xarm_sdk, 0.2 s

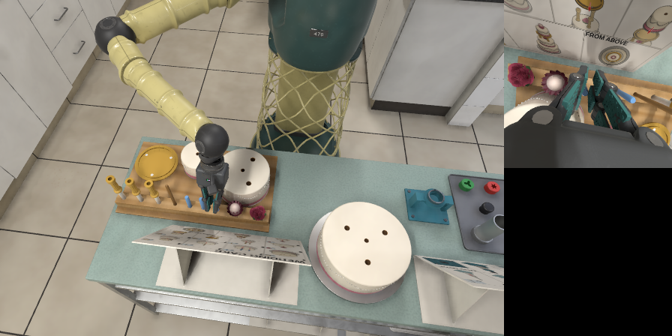R 781 -245 119, 30 -2 -95, -5 -100 0, 12. Camera 1182 -50 991, -53 -10 -84, -18 98 -1
arm.set_servo_cartesian([780.9, -245.1, 119.4, 179.8, -17.5, -2.8])
arm.set_gripper_position(88)

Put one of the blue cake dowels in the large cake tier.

arm.set_servo_cartesian([781.6, -244.4, 138.4, 179.8, -17.5, -2.8])
arm.set_gripper_position(0)
